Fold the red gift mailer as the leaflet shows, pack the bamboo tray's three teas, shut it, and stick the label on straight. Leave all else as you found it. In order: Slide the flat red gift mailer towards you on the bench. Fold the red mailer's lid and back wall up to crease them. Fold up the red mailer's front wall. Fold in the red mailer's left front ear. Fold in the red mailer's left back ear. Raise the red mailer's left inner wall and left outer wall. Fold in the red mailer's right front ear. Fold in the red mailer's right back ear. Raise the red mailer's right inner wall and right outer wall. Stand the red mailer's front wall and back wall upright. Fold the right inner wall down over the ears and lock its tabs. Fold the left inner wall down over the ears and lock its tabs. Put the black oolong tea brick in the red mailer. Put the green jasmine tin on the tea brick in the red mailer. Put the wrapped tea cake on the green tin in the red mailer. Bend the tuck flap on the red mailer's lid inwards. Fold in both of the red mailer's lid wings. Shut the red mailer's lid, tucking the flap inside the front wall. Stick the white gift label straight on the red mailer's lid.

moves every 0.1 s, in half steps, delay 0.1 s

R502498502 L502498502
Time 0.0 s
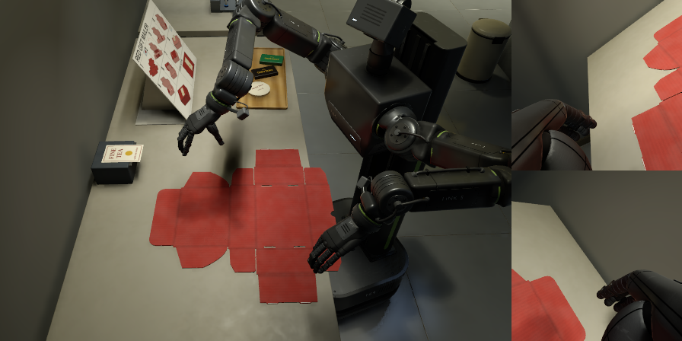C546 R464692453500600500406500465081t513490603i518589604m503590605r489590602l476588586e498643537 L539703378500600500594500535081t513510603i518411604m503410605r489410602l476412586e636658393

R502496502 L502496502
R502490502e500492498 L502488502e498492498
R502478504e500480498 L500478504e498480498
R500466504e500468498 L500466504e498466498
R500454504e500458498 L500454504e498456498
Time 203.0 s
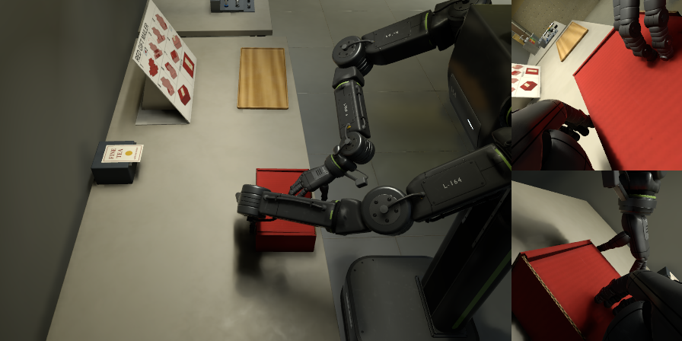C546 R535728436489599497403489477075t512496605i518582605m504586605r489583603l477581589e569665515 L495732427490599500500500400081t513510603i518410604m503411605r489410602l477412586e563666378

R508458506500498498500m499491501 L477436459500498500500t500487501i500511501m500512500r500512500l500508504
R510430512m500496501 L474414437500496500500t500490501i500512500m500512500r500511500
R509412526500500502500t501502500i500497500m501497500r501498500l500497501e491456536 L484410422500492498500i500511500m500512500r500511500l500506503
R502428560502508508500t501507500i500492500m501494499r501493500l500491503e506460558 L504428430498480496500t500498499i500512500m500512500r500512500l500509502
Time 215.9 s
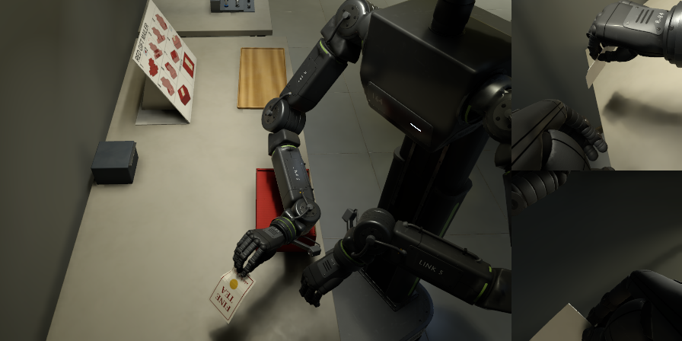C546 R491703368435547440466412468000t512535604i517544605m503543605r490540601l477540592e518687476 L529706359507600502596493528016t513475604i517446605m503447605r489445602l477444592e617663331

B483513461
B478517450
B475520441
B471522433
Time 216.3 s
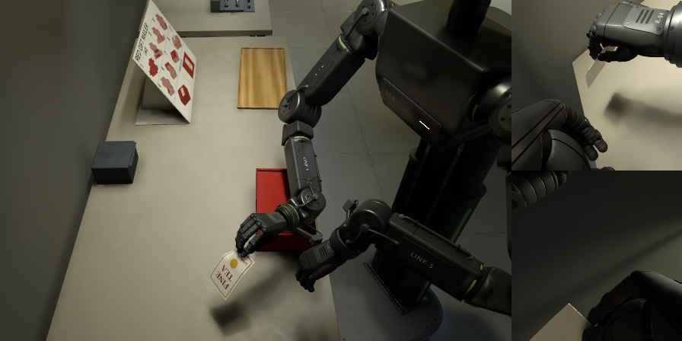C546 R492703382428547448462412472000t512535604i517544605m503543605r490540601l477540592e530687484 L529706368507600501598493516016t513475604i517446605m503447605r489445602l477444592e612663329

B469524427
B467526423
B466527420
B466528419
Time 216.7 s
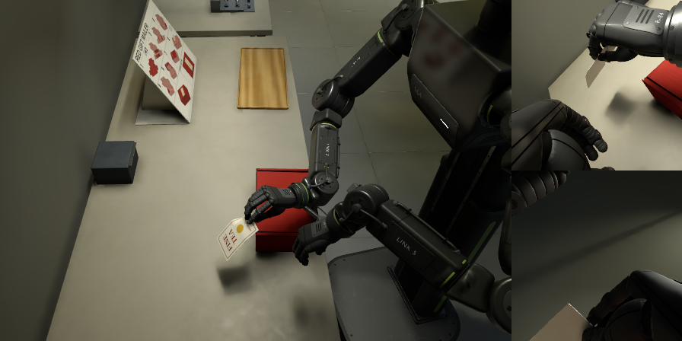C546 R496703405419547465457412481000t512535604i517544605m503543605r490540601l477540592e555687496 L529706384507600499600493495016t513475604i517446605m503447605r489445602l477444592e603663327

B466527420
B467526423
B469524427
B472522434
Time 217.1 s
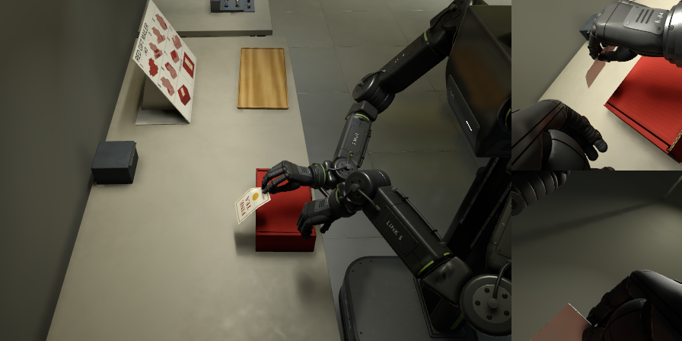C546 R505703425413547482454412490000t512535604i517544605m503543605r490540601l477540592e585687503 L533706397507600498596493474016t513475604i517446605m503447605r489445602l477444592e592664327

B475520442
B478517451
B483513460
B488509472
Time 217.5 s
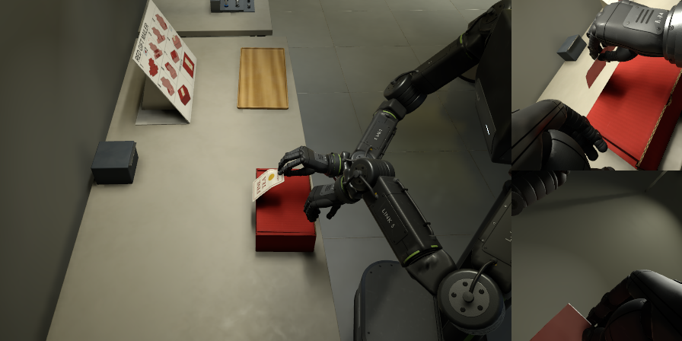C546 R517703441412547499453412499000t512535604i517544605m503543605r490540601l477540592e608687503 L539706409506600497590493456016t513475604i517446605m503447605r489445602l477444592e584664329

B493505484
hold
hold
hold
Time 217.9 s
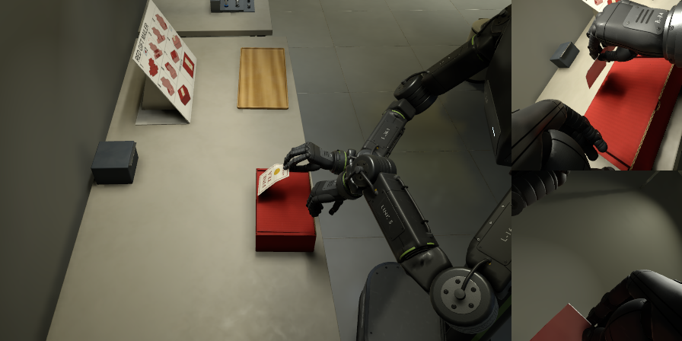C546 R520703445412547503453412501000t512535604i517544605m503543605r490540601l477540592e615687502 L540706411506600496588493453016t513475604i517446605m503447605r489445602l477444592e582664330

R504498500
hold
hold
hold
